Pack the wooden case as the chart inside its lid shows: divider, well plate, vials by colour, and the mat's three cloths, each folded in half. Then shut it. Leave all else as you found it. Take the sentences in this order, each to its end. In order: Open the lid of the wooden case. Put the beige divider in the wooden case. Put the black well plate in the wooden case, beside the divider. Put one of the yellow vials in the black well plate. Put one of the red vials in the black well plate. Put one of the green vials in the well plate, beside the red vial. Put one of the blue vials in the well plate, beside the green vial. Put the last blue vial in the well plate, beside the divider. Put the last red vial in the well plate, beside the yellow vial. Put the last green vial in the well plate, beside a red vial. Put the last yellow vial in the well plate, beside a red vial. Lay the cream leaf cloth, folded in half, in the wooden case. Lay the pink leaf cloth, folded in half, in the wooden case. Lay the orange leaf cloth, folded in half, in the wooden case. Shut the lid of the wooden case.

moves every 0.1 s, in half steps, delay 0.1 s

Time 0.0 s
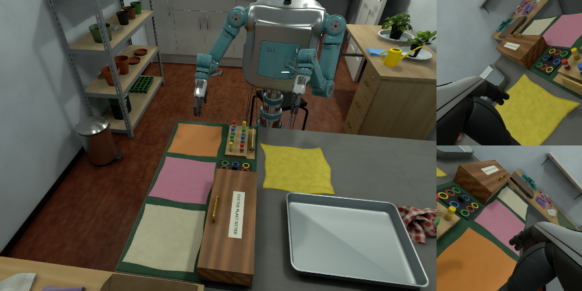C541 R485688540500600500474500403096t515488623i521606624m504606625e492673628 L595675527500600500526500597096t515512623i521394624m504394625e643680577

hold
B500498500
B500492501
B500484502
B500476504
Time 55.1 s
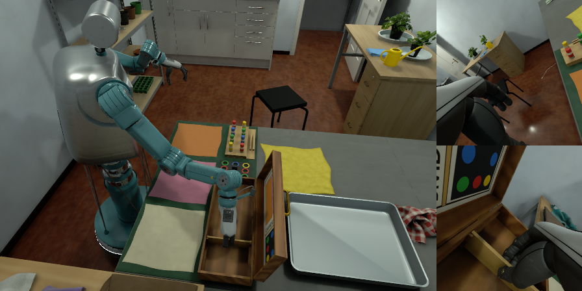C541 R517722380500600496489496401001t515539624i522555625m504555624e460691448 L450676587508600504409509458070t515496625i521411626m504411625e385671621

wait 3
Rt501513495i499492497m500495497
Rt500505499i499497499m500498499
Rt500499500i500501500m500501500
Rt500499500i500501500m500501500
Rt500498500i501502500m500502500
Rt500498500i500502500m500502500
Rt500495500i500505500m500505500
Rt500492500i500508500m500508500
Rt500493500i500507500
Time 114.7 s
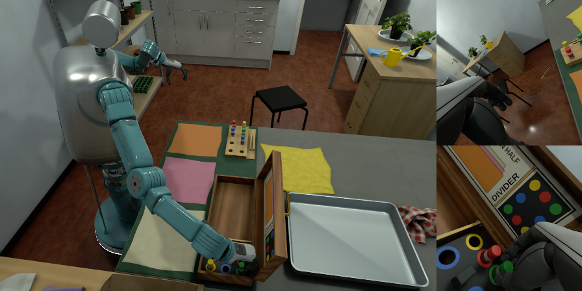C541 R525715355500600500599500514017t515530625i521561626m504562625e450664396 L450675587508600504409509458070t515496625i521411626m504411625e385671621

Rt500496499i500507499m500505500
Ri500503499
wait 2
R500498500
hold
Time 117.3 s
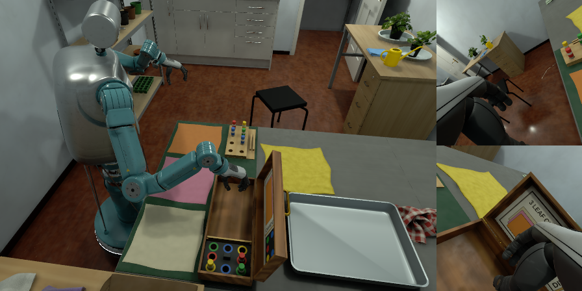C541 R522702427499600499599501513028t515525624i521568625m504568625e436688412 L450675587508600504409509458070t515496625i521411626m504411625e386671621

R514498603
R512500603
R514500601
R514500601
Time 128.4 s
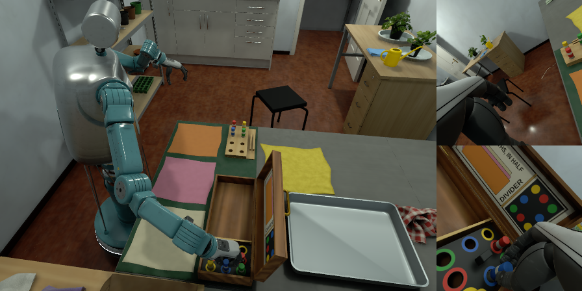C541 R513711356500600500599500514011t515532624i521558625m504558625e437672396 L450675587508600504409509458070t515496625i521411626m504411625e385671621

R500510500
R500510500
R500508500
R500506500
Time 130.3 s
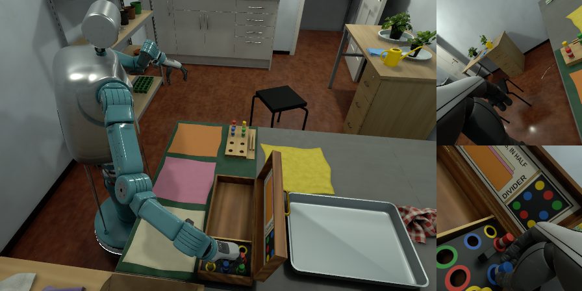C541 R513714356500600500599500514014t514530624i521559625m504559625e438672397 L450675587508600504409509458070t515496625i521411626m504411625e385671621

Rt500497500i500503500m500503500
Rt500495500i500508500m500507500
Rt501497500m500507500
hold
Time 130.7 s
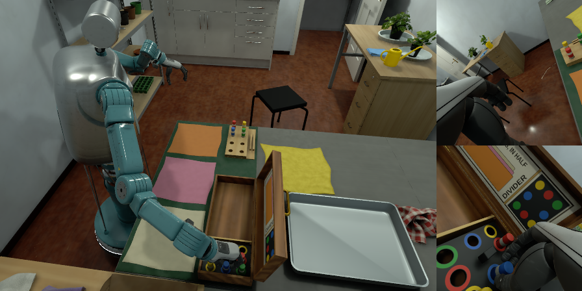C541 R513715356500600500599500514024t514526624i521565625m504565625e438672397 L450675587508600504409509458070t515496625i521411626m504411625e385671621

hold
hold
hold
hold
R498474500
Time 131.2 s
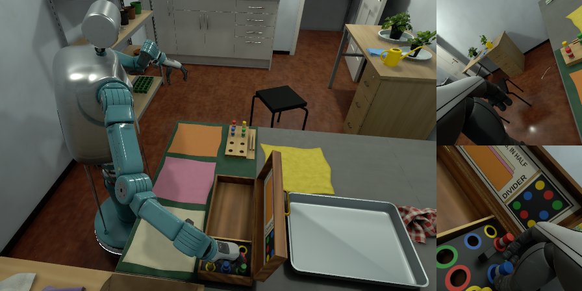C541 R513715356500600500599500514028t515525624i521568625m504568625e438672397 L450675587508600504409509458070t515496625i521411626m504411625e385671621

R501450508
R504446538
R510458573500502502500
R513476595
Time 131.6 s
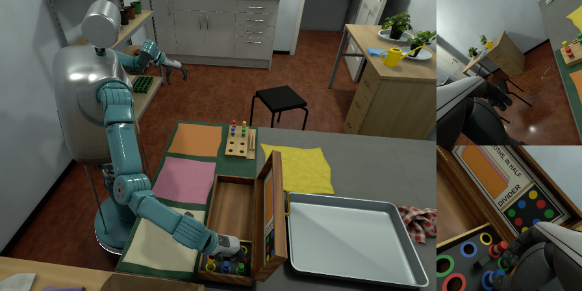C541 R514707359501600499599500514028t515525624i521568625m504568625e436672397 L450675587508600504409509458070t515496625i521411626m504411625e385671621

R512488601
R508496604
R506496604
R504498604
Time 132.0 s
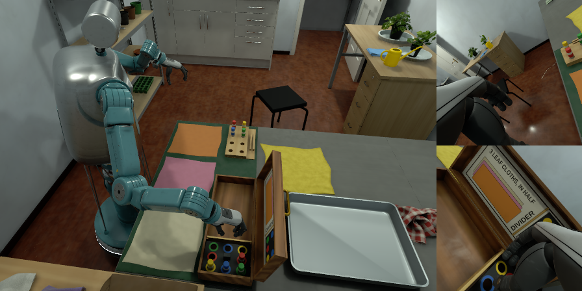C541 R516703380500600499599500513028t515525624i521568625m504568625e432680402 L450676587508600504409509458070t515496625i521411626m504411625e385671621

R502498604
R500498605
R498498603
R498498603
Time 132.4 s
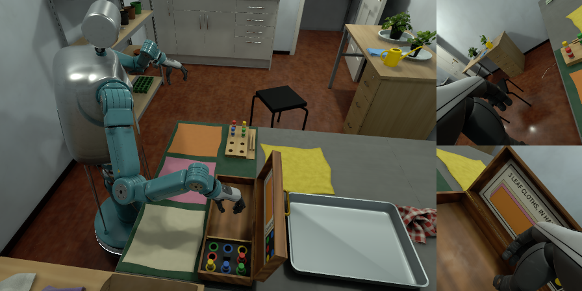C541 R516702402500600499599500513028t515525624i521568625m504568625e430686408 L450675587508600504409509458070t515496625i521411626m504411625e385671621

R498498605
R498498605e510522535
R498500603
R500500603
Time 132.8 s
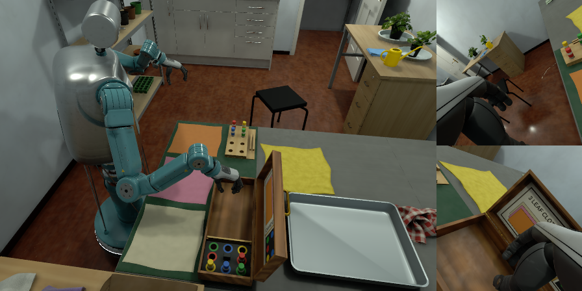C541 R515702424500600499599500513028t515525624i521568625m504568625e431690414 L450675587508600504409509458070t515496625i521411626m504411625e385671621

R502500604
R506500604
R508500604
R510500604
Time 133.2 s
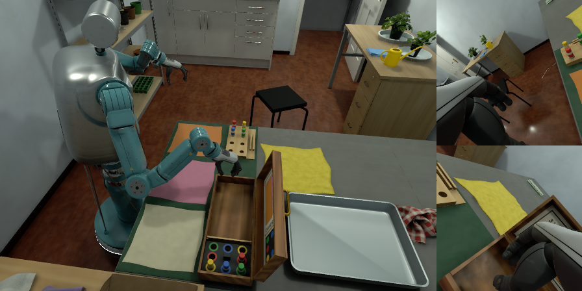C541 R515702447500600499599501513028t515525624i521568625m504568625e436693422 L450676587508600504409509458070t515496625i521411626m504411625e385671621

R510500604
R510500604
R510500604
R512502603
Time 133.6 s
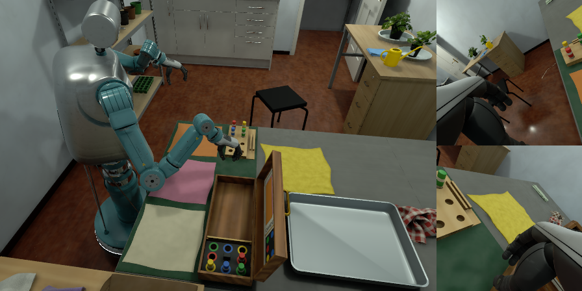C541 R517702469500600499599501513028t515525624i521568625m504568625e444695433 L450675587508600504409509458070t515496625i521411626m504411625e385671621

R512502603
R512502603
R512502603
R512502603
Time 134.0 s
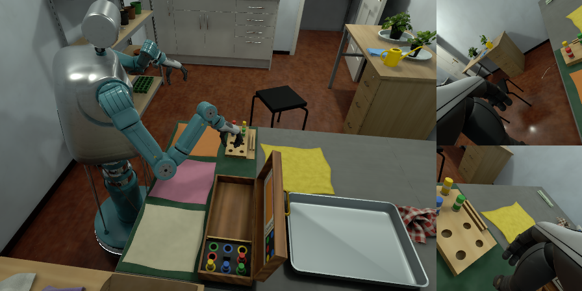C541 R520702491499600499599501513028t515525624i521568625m504568625e452695447 L450675587508600504409509458070t515496625i521411626m504411625e385671621

R512502603e531484557
R512504603e539474544
R512506603e548466535
R514514601e548462533
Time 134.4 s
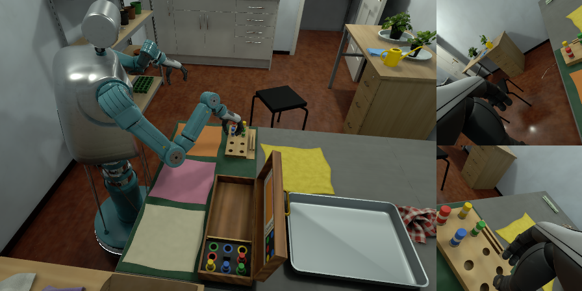C541 R522703513499600499599501513028t515525624i521568625m504568625e459691461 L450675587508600504409509458070t515496625i521411626m504411625e385671621

R513524593e544462529
R510528571e533470522
R505526546e519480512
R502516522e508490503
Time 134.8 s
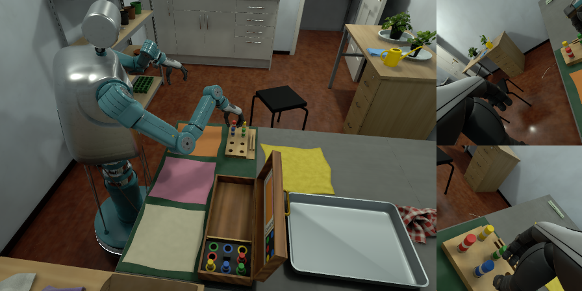C541 R524707532500600499599500513028t515525624i521568625m504568625e468683468 L450676587508600504409509458070t515496625i521411626m504411625e385671621

hold
hold
R500500500502500500500
R500502500
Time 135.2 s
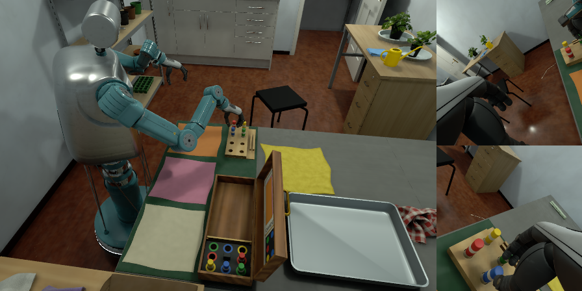C541 R525709535500600499599500513028t515525624i521568625m504568625e469682469 L450675587508600504409509458070t515496625i521411626m504411625e385671621

R500506498
R498512498502498500500
R498520500
R498526500
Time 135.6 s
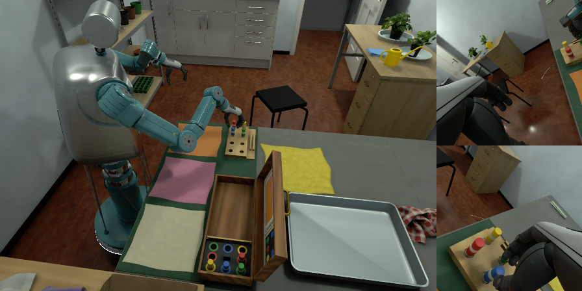C541 R524710535500600500599500514028t515525624i521568625m504568625e469683468 L450676587508600504409509458070t515496625i521411626m504411625e385671621

R500524500
R500518500
R500510500
hold
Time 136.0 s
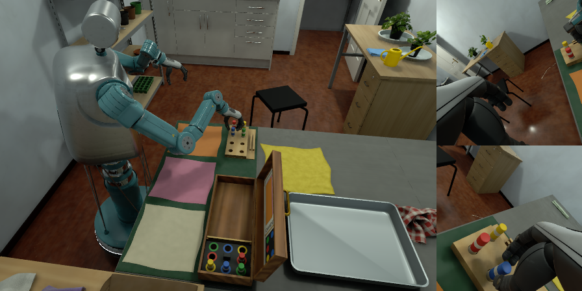C541 R524715535500600501599500514028t515525624i521568625m504568625e467684467 L450676587508600504409509458070t515496625i521411626m504411625e385671621

hold
Rt500502500i500497500m500497500
Rt500504500i500495500m500495500
Ri500495500m500495500
Rt500503500i500495500m500495500
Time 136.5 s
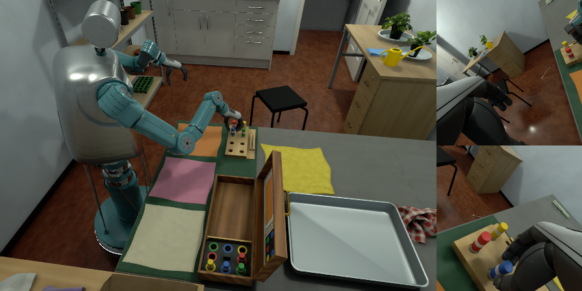C541 R524716535500600501599500514024t515527624i521566625m504566625e467684467 L450675587508600504409509458070t515496625i521411626m504411625e385671621

Rt500503500i500495500m500495500
Rt500503500i500495500m500495500
Rt500503501i500494500m500495500
Rt500499500i500498500m500499500
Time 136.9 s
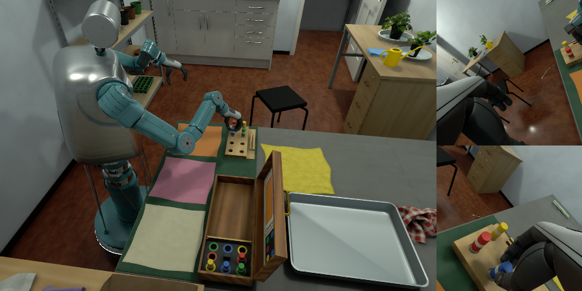C541 R524716535500600501599500514015t515530624i521560626m504560626e467684467 L450675587508600504409509458070t515496625i521411626m504411625e385671621

Rt500505499i500497499m500499499
Rt501511496i500495497m500498498
Rt501512496i500494497m500497498
Rt501508498i499495498
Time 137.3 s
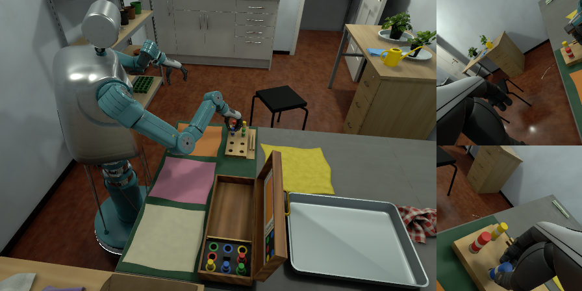C541 R524716535500600501599500514012t515531624i521558625m504559625e467684467 L450676587508600504409509458070t515496625i521411626m504411625e385671621

hold
hold
hold
hold
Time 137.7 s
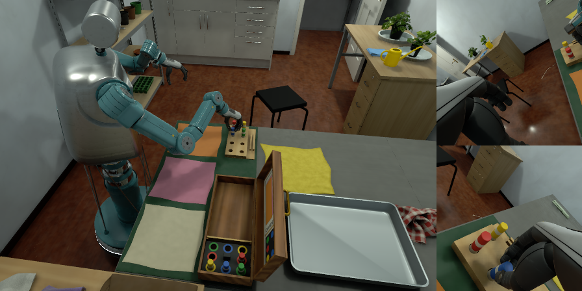C541 R524716535500600501599500514012t515532624i521559625m504558625e467684467 L450675587508600504409509458070t515496625i521411626m504411625e385671621

R500474500
R500448498
R499424488
R497416472498502500500
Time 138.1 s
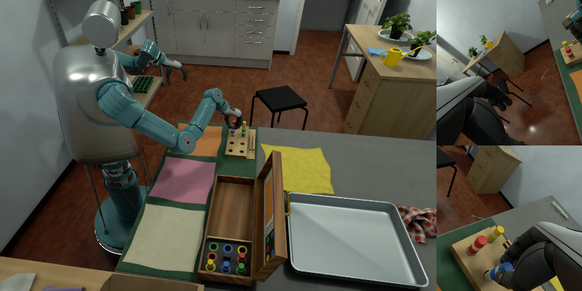C541 R524710535500600501599500514012t516532624i521558625m504558625e468683467 L450675587508600504409509458070t515496625i521411626m504411625e385671621

R494434446t499508498i500496499
R491460421t499509497i500496499
R489482405t499510497m501495499e499508420
R492492398t499510497i500496499m501494498
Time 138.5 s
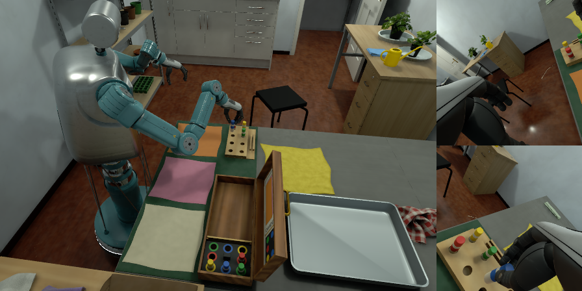C541 R523697524500600500599500514010t516533624i521556625m504559625e471682461 L450676587508600504409509458070t515496625i521411626m504411625e385671621

R494498398t499511497i500495498m501492497
R494498398
R492498398
R494498398
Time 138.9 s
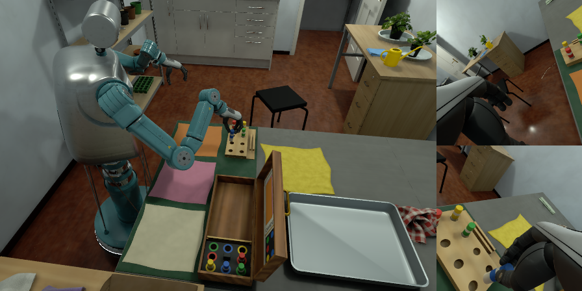C541 R522696503500600501599500514009t516533624i521555624m504559626e468683442 L450676587508600504409509458070t515496625i521411626m504411625e385671621

R495498400
R495500400
R494500398
R494500398
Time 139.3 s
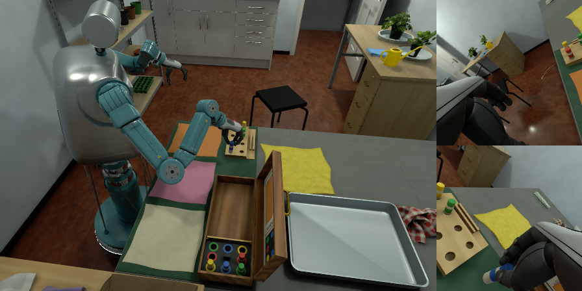C541 R520695481500600500599500514009t516533624i521555624m504559626e461682423 L450675587508600504409509459070t515496625i521411626m504411625e385671621

R494500398
R495500400
R495498400
R496500398
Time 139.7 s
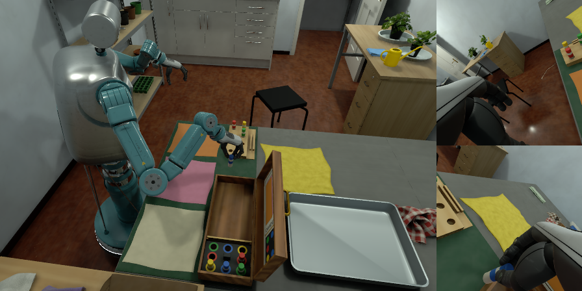C541 R519695459500600500599500514009t516533624i521555624m504559626e450677407 L450675587508600504409509459070t515496625i521411626m504411625e385671621

R496500398
R496500398i500497499
R497500400
R497500400
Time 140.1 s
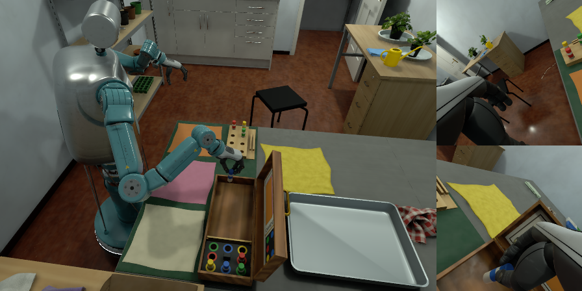C541 R519695438500600501599500514009t516533624i521555624m504560626e437674399 L450676587508600504409509459070t515496625i521411626m504411625e385671621

R496500398
R496500398
R494502398
R495500400
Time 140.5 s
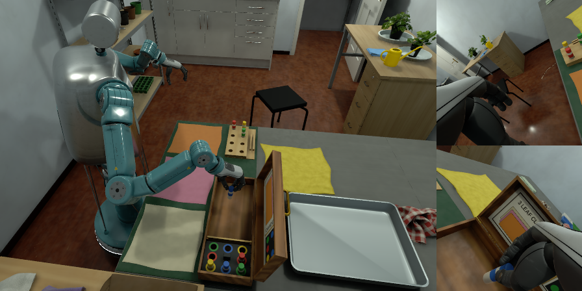C541 R518695416500600501599500514009t516533624i521555624m504560626e430674396 L450675587508600504409509458070t515496625i521411626m504411625e385671621

R495500400
R492500398
R490502398
R489506403m500491496
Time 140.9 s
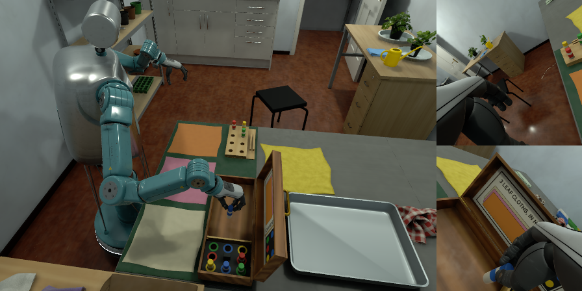C541 R517695394500600501599500514009t516533624i521555624m504560626e427672394 L450676587508600504409509458070t515496625i521411626m504411625e385671621

R490522411
R489538425
R493546457
R498544486
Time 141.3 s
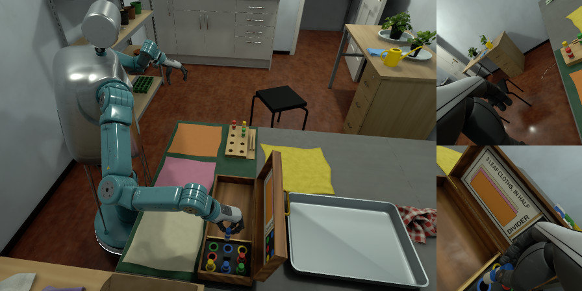C541 R515699375500600501599500514009t516533624i521555624m504559626e427670393 L450675587508600504409509458070t515496625i521411626m504411625e385671621

R500528500t499509497i500499500m501492496
R500510500t498507498i500500501m501492497
hold
Ri499499500
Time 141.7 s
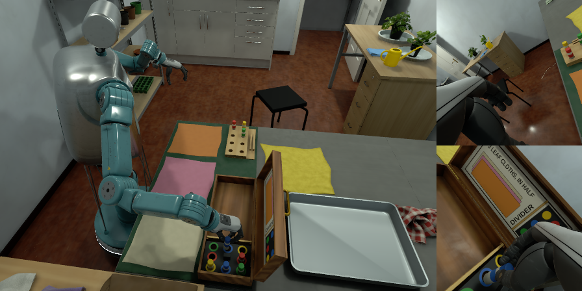C541 R514706374500600500599500514009t516533624i522556625m504559626e426672394 L450676587508600504409509458070t515496625i521411626m504411625e385671621

R500500502498500498500
R505500506497500492500
R507502507495500489500
hold
